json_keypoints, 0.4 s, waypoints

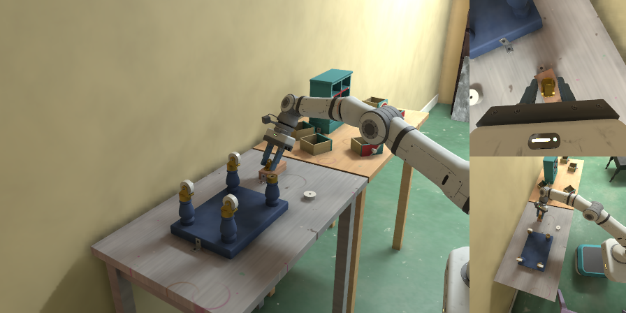R 765 -279 51, 25 44 -86, 87 -50 -1, 41. Camera 255 981 710, 41 -81 -42, -90 -44 -4
{"arm": {"points": [735.0, -331.9, 154.2, 738.7, -263.9, 50.9, 791.3, -294.3, 50.5]}}

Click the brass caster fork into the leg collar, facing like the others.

{"arm": {"points": [735.2, -331.9, 154.9, 756.2, -273.9, 51.4, 774.2, -284.3, 51.3]}}
